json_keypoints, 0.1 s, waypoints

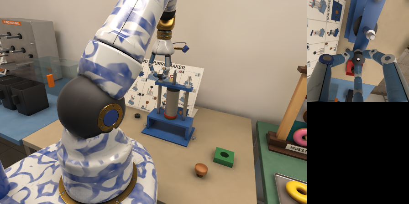R 558 58 274, 0 -1 -100, -97 25 0, 24, tips 0 -19 146, 17 10 146, -19 12 146. Base. Camera -162 -204 511, 83 34 -44, 40 -91 5
{"arm": {"points": [557.6, 59.3, 393.5, 579.4, 52.9, 273.6, 536.3, 63.8, 273.5], "thumb": [0.0, -18.6, 145.9], "index": [17.3, 9.6, 145.9], "middle": [-19.1, 11.6, 145.5]}, "base": [0.0, 0.0, 0.000]}

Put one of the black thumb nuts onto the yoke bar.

{"arm": {"points": [556.2, 59.2, 392.0, 562.7, 44.6, 272.1, 548.9, 72.0, 271.9], "thumb": [0.0, -9.2, 141.7], "index": [4.2, 4.7, 139.9], "middle": [-6.0, 3.6, 138.9]}, "base": [0.4, -0.1, 0.000]}
